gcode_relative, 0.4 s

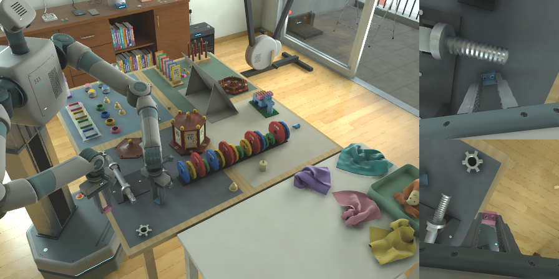R 461 -320 908, 0 0 -100, -47 -88 0, 31. L 619 -150 801, 0 0 -100, 90 -43 0, 31. Base. Camera 1057 -1140 2024, -16 75 -64, 98 20 0

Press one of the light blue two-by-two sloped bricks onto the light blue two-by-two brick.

T1 G91 G1 X0.0 Y0.0 Z0.0 A0.0 B0.0 C0.0 S0.0
T2 G91 G1 X-22.6 Y13.3 Z42.1 A0.1 B0.0 C8.6 S0.0
